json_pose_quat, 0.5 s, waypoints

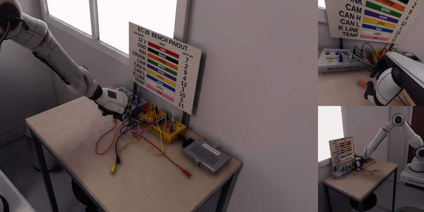R 690 178 50, 18 24 -95, 79 -61 0, 4, tips 24 48 154, 26 85 156, 9 61 106, -14 57 94, -30 55 85. Base. Camera 57 -570 778, 65 51 -57, 65 -76 6
{"arm": {"position": [0.690, 0.178, 0.050], "rotation": [0.069, -0.887, -0.436, -0.137], "gripper": 0.004, "thumb": [0.024, 0.048, 0.154], "index": [0.026, 0.085, 0.156], "middle": [0.009, 0.061, 0.106], "ring": [-0.014, 0.057, 0.094], "little": [-0.030, 0.055, 0.085]}, "base": [0.000, 0.000, 0.000]}

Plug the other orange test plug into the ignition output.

{"arm": {"position": [0.692, 0.182, 0.041], "rotation": [0.069, -0.887, -0.434, -0.140], "gripper": 0.003, "index": [0.025, 0.086, 0.156], "little": [-0.030, 0.056, 0.085]}}
